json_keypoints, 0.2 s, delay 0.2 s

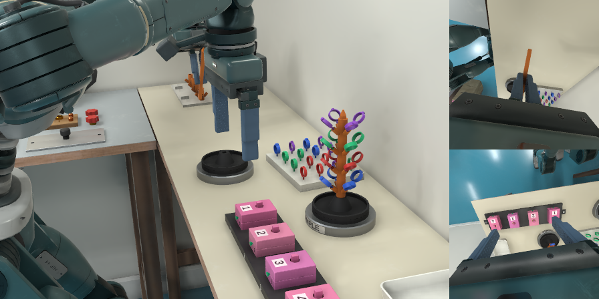R 315 -362 227, 0 0 -100, 0 100 0, 110. L 436 248 150, -3 -36 -93, 100 -9 0, 7. Base. Camera 73 -1092 515, 27 89 -37, 95 -31 -5
{"right": {"points": [315.1, -362.3, 346.6, 315.2, -427.3, 226.6, 315.1, -297.3, 226.6]}, "left": {"points": [439.7, 291.0, 261.8, 449.3, 246.8, 149.9, 422.5, 249.1, 149.9]}, "base": [0.0, 0.0, 0.000]}

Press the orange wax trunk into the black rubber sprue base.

{"left": {"points": [432.4, 210.7, 252.5, 436.0, 140.1, 154.9, 416.1, 141.9, 155.0]}, "base": [-0.1, 0.0, 0.000]}
